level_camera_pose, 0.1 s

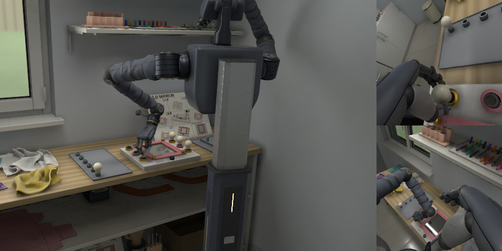R 102 45 1818, -26 87 -42, -85 0 52, 96, tips 15 -12 123, 21 106 124, 4 106 125, -13 107 122, -28 104 102. L -195 668 1772, 1 100 0, 43 0 90, 30, tips 16 -24 124, 24 -69 125, 6 -69 125, -10 -43 56, -22 -42 51. Base. Camera 1503, 1 28 96, 100 -5 0
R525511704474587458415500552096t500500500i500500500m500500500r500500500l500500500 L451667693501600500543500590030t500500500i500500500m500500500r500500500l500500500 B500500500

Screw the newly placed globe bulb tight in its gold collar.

L451667693500600500563500578016t500499500i501500500m500500501r500501500
